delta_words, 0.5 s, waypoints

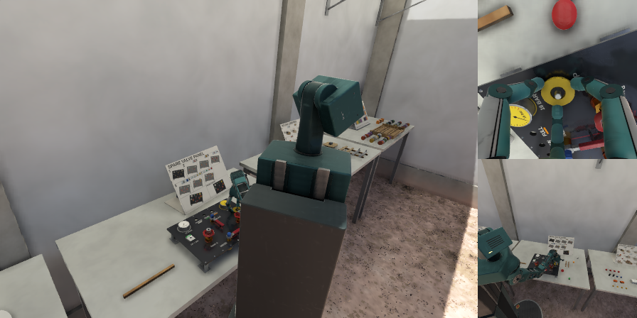R 24 818 1136, 0 100 0, -7 0 -100, 47, tips 0 -32 152, 27 16 152, -27 16 152. Base. Camera 899, 2 42 91, 100 -4 0

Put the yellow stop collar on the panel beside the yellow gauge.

R down 3 close 14t500503499i496498499m505498499 B500500500
